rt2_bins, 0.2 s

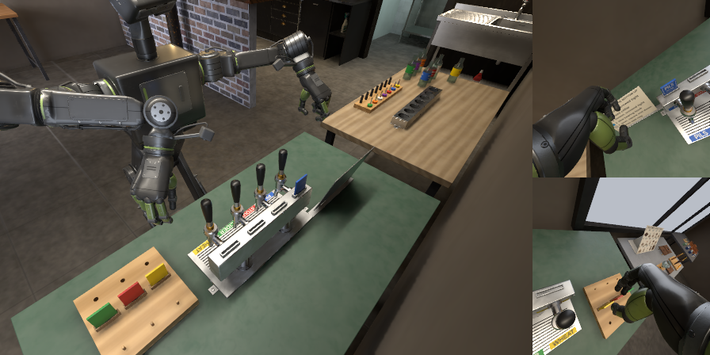R 480 -239 1104, 0 1 -100, 58 -81 -1, 22, tips 15 27 124, 24 64 126, 6 65 125, -10 40 66, -21 39 59. L 486 287 1139, 0 -1 -100, -100 -3 0, 17, tips 17 -24 106, 17 -70 108, 6 -43 74, -10 -40 66, -21 -40 59. Base. Camera 903 -372 1590, -49 54 -69, 72 70 3

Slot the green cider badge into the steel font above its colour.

0 125 94 116 128 128 155 220 128 132 127 128 126 128 128 126 128 128 128 128 128 128 128 128 128 128 128 128 128 208 128 128 128 128 128 128 128 128 128 128 128 128 128 128 128 128 128 128
